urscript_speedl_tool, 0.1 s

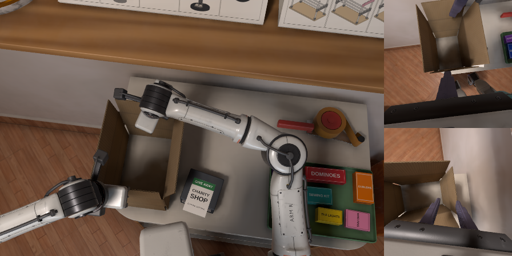R -111 931 432, -14 94 32, 40 -24 89, 50. L -195 921 201, 6 96 26, 99 -3 -11, 0. Base. Camera 1239, 1 92 38, 100 -1 0

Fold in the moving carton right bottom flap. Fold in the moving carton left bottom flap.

speedl(in_tool([0.069, 0.037, 0.119, 0.21, 0.16, -0.82]), a=5) # right
rq_move(156) # right
speedl(in_tool([-0.060, 0.064, 0.071, 0.11, 0.19, -0.01]), a=5) # left
rq_move(255) # left
set_base([0.000, 0.000, 0.00])
